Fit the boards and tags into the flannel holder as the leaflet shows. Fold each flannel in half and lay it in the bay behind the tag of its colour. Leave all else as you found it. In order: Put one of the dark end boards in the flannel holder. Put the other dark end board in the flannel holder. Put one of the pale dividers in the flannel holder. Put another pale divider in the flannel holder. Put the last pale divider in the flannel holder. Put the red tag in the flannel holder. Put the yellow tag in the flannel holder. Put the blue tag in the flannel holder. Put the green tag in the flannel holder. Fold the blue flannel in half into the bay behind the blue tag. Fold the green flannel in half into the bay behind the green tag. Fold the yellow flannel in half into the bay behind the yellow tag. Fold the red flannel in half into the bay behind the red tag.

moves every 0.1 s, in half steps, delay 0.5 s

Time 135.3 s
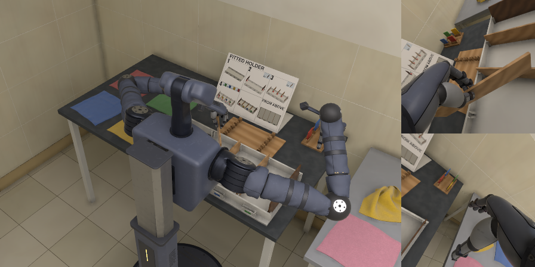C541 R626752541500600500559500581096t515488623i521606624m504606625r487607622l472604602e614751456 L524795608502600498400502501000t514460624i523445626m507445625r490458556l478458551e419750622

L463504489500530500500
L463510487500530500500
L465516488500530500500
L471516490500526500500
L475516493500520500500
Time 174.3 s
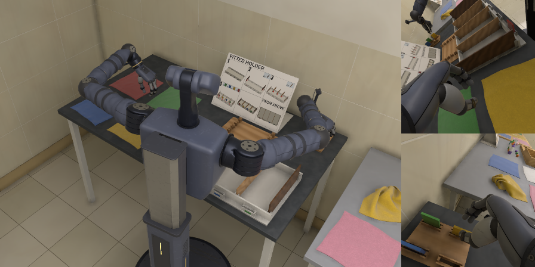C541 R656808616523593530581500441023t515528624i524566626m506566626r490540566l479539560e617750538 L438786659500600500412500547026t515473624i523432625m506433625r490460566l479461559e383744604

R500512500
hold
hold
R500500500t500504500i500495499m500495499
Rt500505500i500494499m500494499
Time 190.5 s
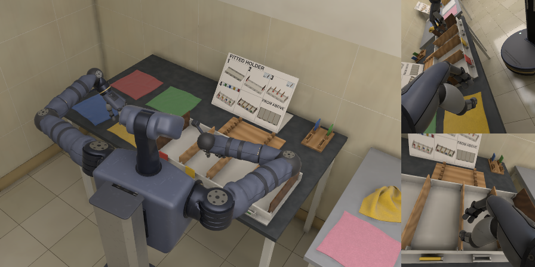C541 R523793559479594528585504552023t515528624i524566625m507566626r490540566l479539559e582742492 L409786603500600500412500547026t515473624i523432625m506433625r490460566l479461559e355744548

R588500507500532498500
R588502505500532498500
R588500505500534498500
R588500505500534498500
R588500507502534498500
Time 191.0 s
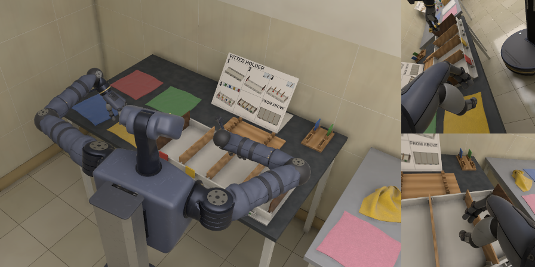C541 R548793560490593534598502522023t515528624i524566625m507566626r490540566l479539559e587742484 L409786603500600500412500547026t515473624i523432625m506433625r490460566l479461559e355744548

R590500507502534498500
R590500507500534498500
R588500505500534498500
R586500507500532498500
R586500507500532498500
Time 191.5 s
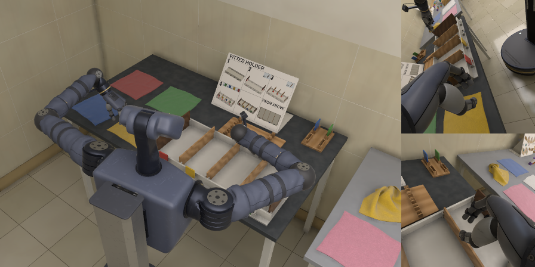C541 R573794562502593536599501490023t515528624i524566625m507566626r490540566l479539559e590743480 L409786603500600500412500547026t515473624i523432625m506433625r490460566l479461559e355744548

R582500506502532498500
R572500505502528498500
R554498503500520498500
R536498502500514498500
R520500502500508500500
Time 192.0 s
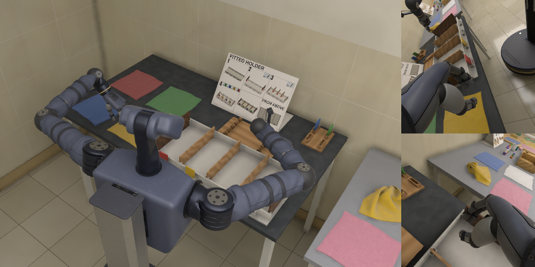C541 R596794563514593534592500462023t515528624i524566625m507566626r490540566l479539559e589743480 L409786603500600500412500547026t515473624i523432625m506433625r490460566l479461559e355744548

R508500501
hold
hold
hold
B506500500
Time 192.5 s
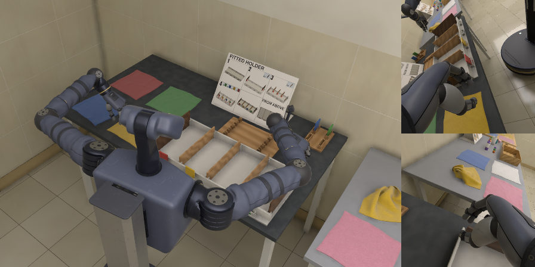C541 R614793564522593530581500441023t515528624i524566625m507566626r490540566l479539559e586743485 L409786603500600500412500547026t515473624i523432625m506433625r490460566l479461559e355744548

B517500500
B528500500
B537500500
B546500500
B553500500
B559500500
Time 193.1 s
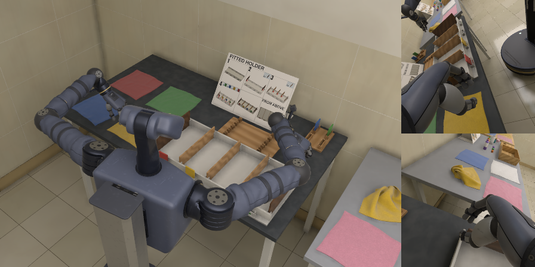C541 R615793565522593530580500441023t515528624i524566625m507566626r490540566l479539559e587743486 L409785603501600500412500547026t515473624i523432625m506433625r490460566l479461559e355744549

B563500500
R502502502 B565500500
B565500499
B564500499
B560500500
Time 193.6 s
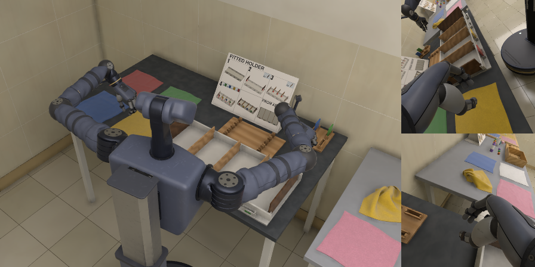C541 R625793585522593530580500441023t515528624i524566625m507566626r490540566l479539559e597743506 L419785623500600500412500547026t515473624i523432625m506433625r490460566l479461559e365744569

B554500500
B548500500
B540500500
B530500500
B519500500
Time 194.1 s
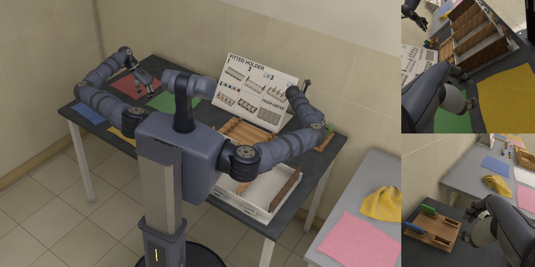C541 R642794617522593529580500440023t515528624i524566625m507566626r490540566l479539559e613743537 L436786655500600500412500547026t515473624i523432625m506433625r490460566l479461559e382744601

B509500500
hold
hold
hold
hold
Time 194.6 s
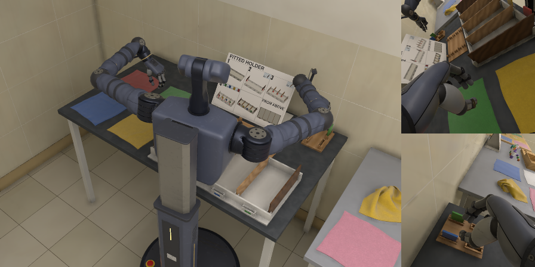C541 R653794639522593529580500440023t515528624i524566625m507566626r490540566l479539559e624743559 L447786678500600500412500547026t515473624i523432625m506433625r490460566l479461559e393744623

R503512504
R503520504
R503526506
R505530509
R505534509
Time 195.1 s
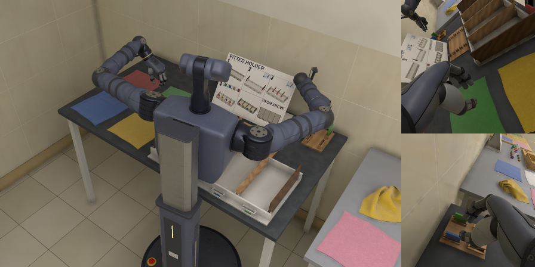C541 R654793640522593530580500440023t515528624i524566625m507566626r490540566l479539559e625743561 L448785679500600500412500547026t515473624i523432625m506433625r490460566l479461559e394744625

R507532509
R505526507
R503520504502500498500
R502512502
hold
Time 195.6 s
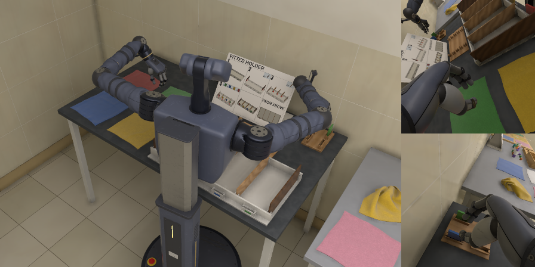C541 R655799642522593530580500440023t515528624i524566625m507566626r490540566l479539559e624746563 L448786679500600500412500547026t515473624i523432625m506433625r490460566l479461559e394744625

hold
R500508500
R500518500
R498524500
R500524502
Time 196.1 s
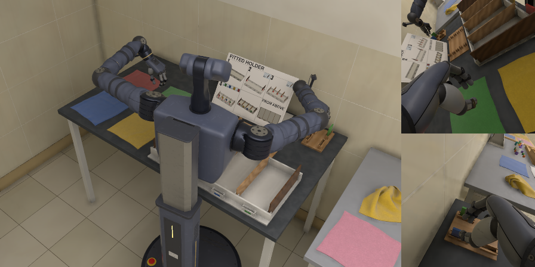C541 R656806644522593530580500440023t515528624i524566625m507566626r490540566l479539559e622749565 L448786679500600500412500547026t515473624i523432625m506433625r490460566l479461559e394744625

R500524502
R498524502498500500500
R498522500
R500518500
R500512500
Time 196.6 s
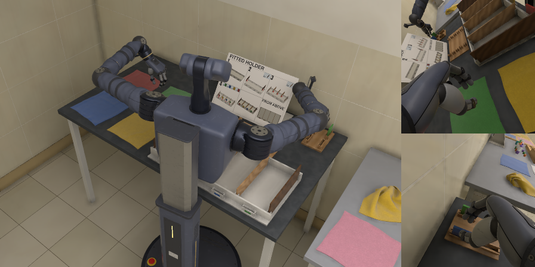C541 R656810644522593530580500440023t515528624i524566625m507566626r490540566l479539559e621751566 L448786679500600500412500547026t515473624i523432625m506433625r490460566l479461559e394744625

hold
hold
Rt500504500i500496500m500495500
Rt500505500i500495500m500494500
Rt500505500i500495500m500494500
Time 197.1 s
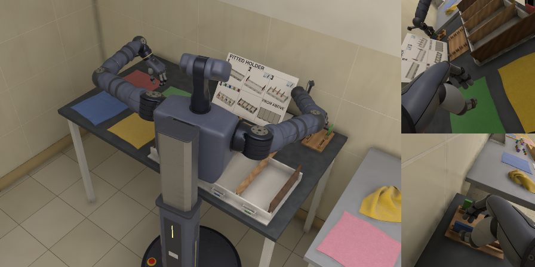C541 R656816644522593529580499440023t515528624i524566625m507566626r490540566l479539559e620754567 L448786679500600500412500547026t515473624i523432625m506433625r490460566l479461559e394744625

Rt500505500i500495500m500494500
Rt500504500i500495500m500494500
Rt500504500i500495500m500494500
Rt500505500i500495500m500494500
Rt500500499i500495500m500499499
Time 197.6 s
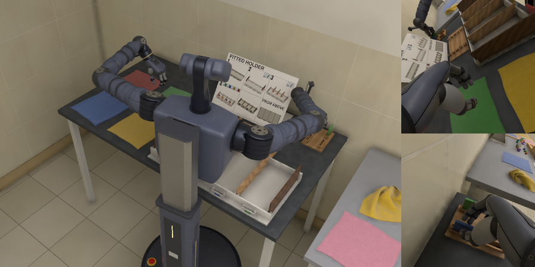C541 R656816644522593529580499440013t515532624i524561625m507560626r490540566l479539559e620754567 L448786679500600500412500547026t515473624i523432625m506433625r490460566l479461559e394744625

Rt500505498i500498499m499497498
Rt501513495i499496497m499493496r500501498l500500498
Rt502521492i498493496m499490495r500500497
Rt503522491i498491496m499489494r500500497l501500497
Rt502521492r500500497
